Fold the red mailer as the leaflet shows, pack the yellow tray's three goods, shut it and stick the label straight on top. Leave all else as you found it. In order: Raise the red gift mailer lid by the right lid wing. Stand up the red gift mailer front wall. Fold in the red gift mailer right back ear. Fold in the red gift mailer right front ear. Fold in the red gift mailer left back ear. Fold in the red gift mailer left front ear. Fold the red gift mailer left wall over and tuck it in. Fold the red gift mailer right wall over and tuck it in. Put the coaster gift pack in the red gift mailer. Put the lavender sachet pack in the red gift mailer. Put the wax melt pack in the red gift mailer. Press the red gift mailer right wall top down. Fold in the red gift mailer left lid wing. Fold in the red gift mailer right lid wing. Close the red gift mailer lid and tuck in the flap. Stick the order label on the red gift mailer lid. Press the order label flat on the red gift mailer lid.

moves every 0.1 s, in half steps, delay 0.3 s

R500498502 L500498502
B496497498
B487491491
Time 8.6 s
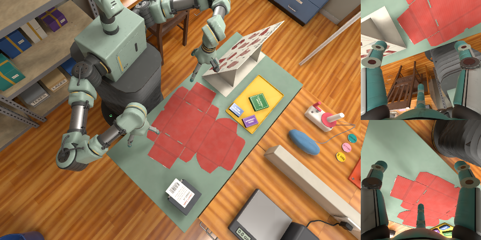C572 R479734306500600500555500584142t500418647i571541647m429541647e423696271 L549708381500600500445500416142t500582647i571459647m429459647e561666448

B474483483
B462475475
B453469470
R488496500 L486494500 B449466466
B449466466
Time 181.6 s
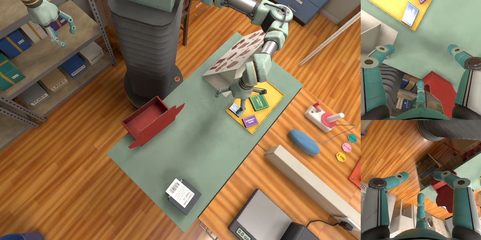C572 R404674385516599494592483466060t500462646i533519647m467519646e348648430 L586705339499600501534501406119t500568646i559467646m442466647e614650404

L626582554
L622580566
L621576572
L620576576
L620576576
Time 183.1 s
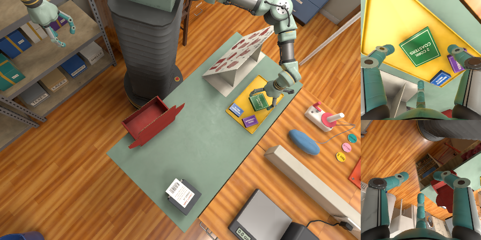C572 R404674385516599494592483466060t500462646i533519647m467519646e348648430 L644744361500600500534500406119t500568646i559467646m442466647e622656422

L509566505
L508562503500502498500
L504550503
L501540504
L499524504
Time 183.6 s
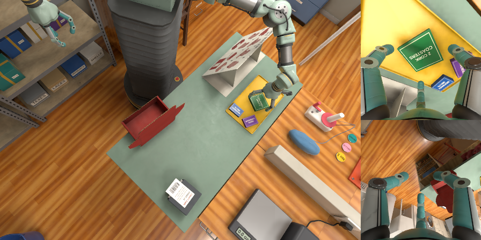C572 R404674386516599494592483466060t500462646i533519647m467519646e348648430 L645751362500600500533500406121t500569646i559466646m440466647e621657418

L499510504498500500500
hold
Lt500495500i496502500m503502500
L498496502t500494500i495503500m504502500
Li495503500m504502500
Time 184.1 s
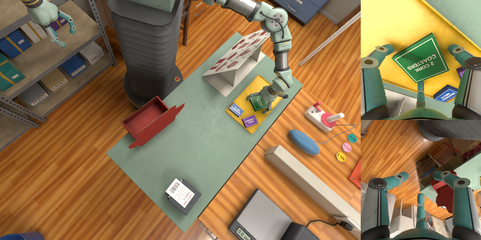C572 R404674385516599494592483466060t500462646i533519647m467519646e348648430 L646759362500600500532500405122t500569646i559466646m440465647e619660414

Li495503500m504503500
Lt500499500i495503500m504503500
Lt500498500i495503500m504503500
Lt500497500i495503500m505502500
Lt500497500i499500500m501500500
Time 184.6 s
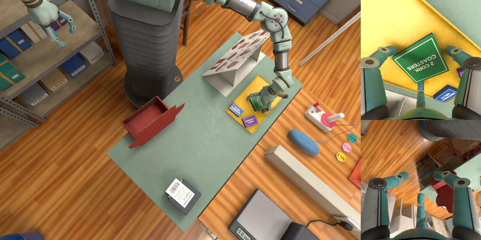C572 R404674385516599494592483466060t500462646i533519647m467519646e348648430 L646759362500600500532500405109t500563646i553469646m445468646e619660414

Lt500496500
hold
Lt500497500
Lt500497500
hold
Lt500498500
Li494503501m506503501
Lt500492500i485509500m515508500
Lt500485499i477513498m524513499
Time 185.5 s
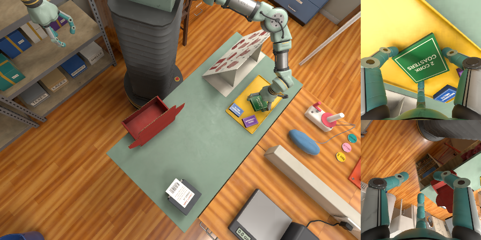C572 R404674386516599494592483466060t500462646i533519647m467519646e348648430 L646759362500600500532500405100t500556646i550472647m447470646e619660414

Lt500484499i476513497m525513498
L498494502i476512497
L498476502t500490499i475509497m525510498
L498450502i475506497m526510498
L500416502i475505497
L499396504
L499414504i475505497
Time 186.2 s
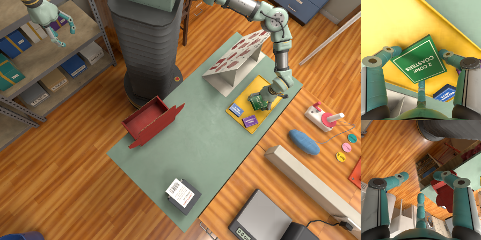C572 R404674385516599494592483466060t500462646i533519647m467519646e348648430 L646757362500600500532500405092t500549646i549477646m448473646e619659416

Li475504497m526509498
hold
L498494502i474504497m526508498
Lt500492499
Li474504497m526508498
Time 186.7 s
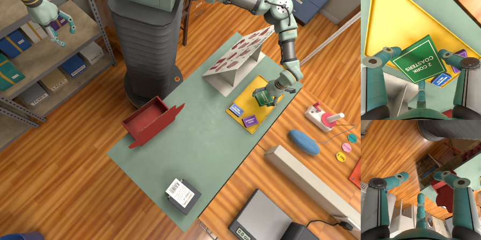C572 R404673386516599494592483466060t500462646i533519647m467519646e348648430 L646743362500600500532499405092t500549646i548475646m448473646e622656422

L473494490500510500500
L430490468500530500500t500493500
L385486445500548500500t500494500m527507499
L360484431500558500500
L353484428500560500500i473505496m528507498
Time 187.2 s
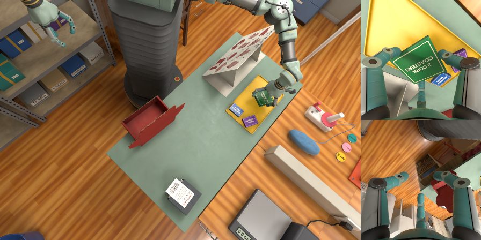C572 R404673386516599494592483466060t500462646i533519647m467519646e348648430 L642743360500600500528500404092t500548646i548474646m447472646e622655422

L351486428500560500500i473505497
L350486430500562500500t500495499i474504497m528507498
L350484432500562500500
L348484444500564500500
L344484463500568502500t500496500i474504497m528506498e462502428
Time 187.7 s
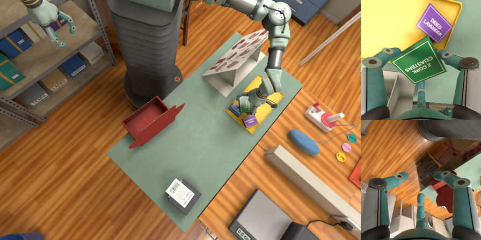C572 R404674385516599494592483466060t500462646i533519647m467519646e348648430 L616741347500600500490500400092t500548647i547474647m446472647e619656415

L343486496500570502500m529506498
L346486530500572502500
L355486564500570500500t500497500i474503497
L366488590500568500500
L375490607500564500500
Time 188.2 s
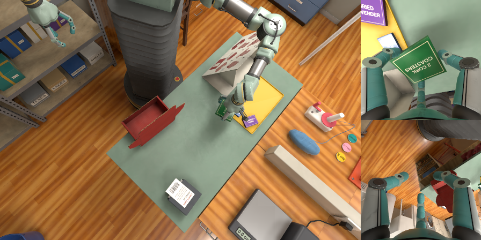C572 R404674385516599494592483466060t500462646i533519647m467519646e348648430 L582738338500600500441500419092t500548647i548473647m447471647e612658399

L380492614500562502500m529506498
L382492618502560502500
L382492616502562500500m529505498e473504460
L376492603502566500500e453506435
L365492580500572500500e427508407
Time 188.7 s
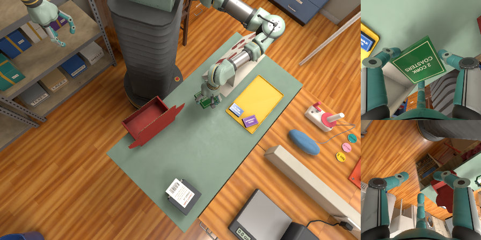C572 R404674386516599494592483466060t500462646i533519647m467519646e348648430 L556737358500600499411500454093t500548647i548473647m447471647e611658398

L360492534500574500500t500498500e399508386
L361494482502574500500m529505498e382504382
L368496433502572500500e374496391
L377496401502568500500e374488405
L385496388500564502500i473504497e374482419
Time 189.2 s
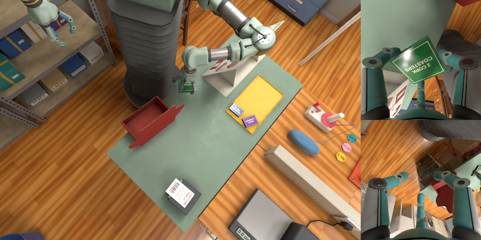C572 R404674386516599494592483466060t500462646i533519647m467519646e348648430 L529736371501600499400501502093t500548647i548473647m447470647e596659380

L388496383500562502500e373482429
L392496383500560502500e373488441
L390496381498560502500
L395504386498558502500m529505498
L406522394498554502500
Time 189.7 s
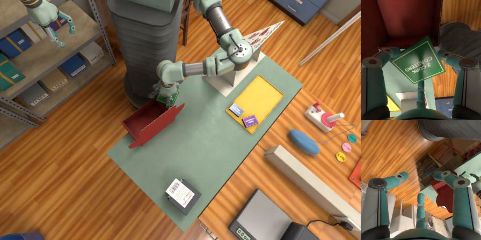C572 R404674386516599494592483466060t500462646i533519647m467519646e348648430 L504736349501600501412500547093t500548647i548473647m447470647e570657363

L433550418500542500500
L466572445498526502500
L494590469
L510598485498504502500
L515586492
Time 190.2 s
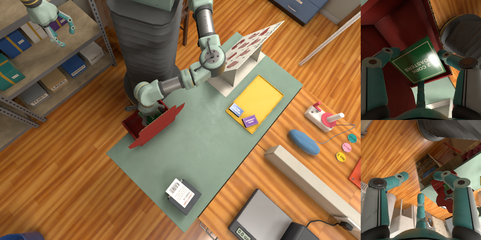C572 R403674386516599494592483466060t500462646i533519647m467519646e348648430 L487742328500600501433500574093t500548647i548473647m447470647e547659357

L510566497
L506542501498500500500t500499500i487504500m514504501
L502520502t500501500i500500501m500500501
Lt500502500i501499500m499499500
Lt500503500i502498500m498499500
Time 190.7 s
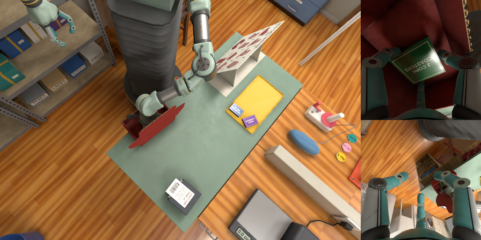C572 R404674386516599494592483466060t500462646i533519647m467519646e348647430 L488757326500600500434500575093t500548647i548473647m447470647e545669358

Lt500504500i502498500m498498500
Lt500513500i506495500m494496500
Lt500520499i511492500m491494500
Lt500520498i511492499m495496500
Lt500514498i506495499m500500499
Lt500507498i498501499m504502499
